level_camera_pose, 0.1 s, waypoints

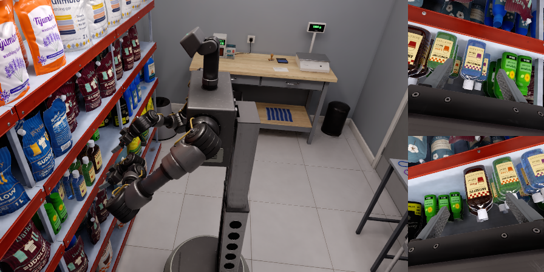R -424 960 1292, -71 70 7, -10 0 -99, 107. L -441 1021 1078, -76 65 8, -10 0 -99, 83. Base. Camera 1154, 2 56 82, 100 -4 0
R394740573429570507490500401107 L390755520424565508490500401083 B500500500

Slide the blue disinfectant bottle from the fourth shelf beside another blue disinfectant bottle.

done
